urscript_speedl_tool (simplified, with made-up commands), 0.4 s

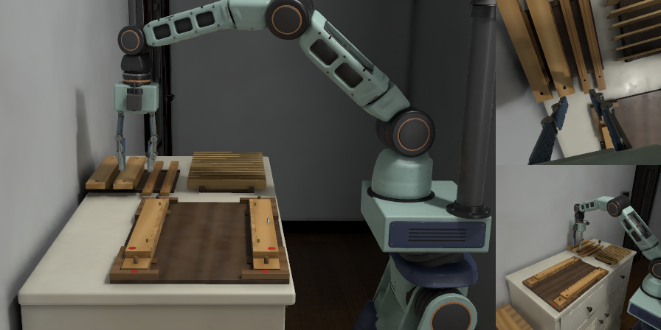R -255 401 1575, -3 100 0, 100 3 2, 52. Base. Camera 480, 0 25 97, 100 -1 0

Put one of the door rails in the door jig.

speedl(in_tool([0.215, -0.052, 0.006, -0.06, 0.01, 0.01]), a=5)
rq_move(159)
set_base([0.000, 0.000, 0.000])
